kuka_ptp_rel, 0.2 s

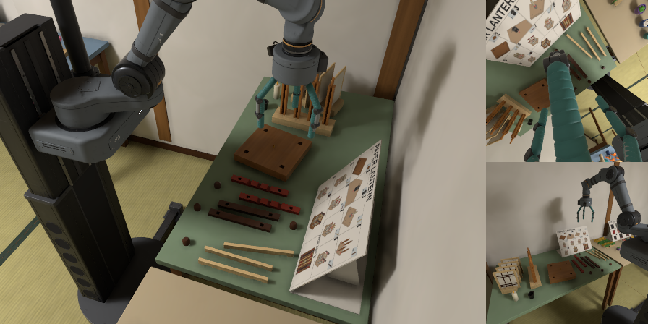R joints -25 20 24 84 -25 85 -19, 583 101 407, 0 0 -100, 0 -100 0, 128. Torso joints 856. Base. Camera 705 -667 999, -22 69 -69, 95 30 0

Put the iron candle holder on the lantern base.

PTP_REL {A1 0.05, A2 -0.05, A3 0.17, A4 -0.19, A5 -0.02, A6 0.07, A7 -0.03}
SET_base({forward 0.8, left 22.0, turn_left 1.88})
